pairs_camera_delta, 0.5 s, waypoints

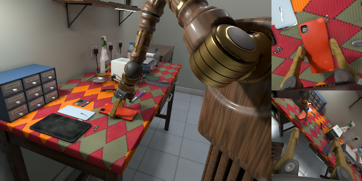R 319 -169 788, -94 31 14, -12 -68 72, 100. L -83 82 757, -36 77 52, 37 -39 84, 76. Camera 401, 5 -92 -40

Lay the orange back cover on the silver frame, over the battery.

R: position x=+0 y=+0 z=+0 | L: position x=-1 y=+2 z=+3 rotation rx=-2.9 ry=-0.1 rz=-0.1 grip=+15
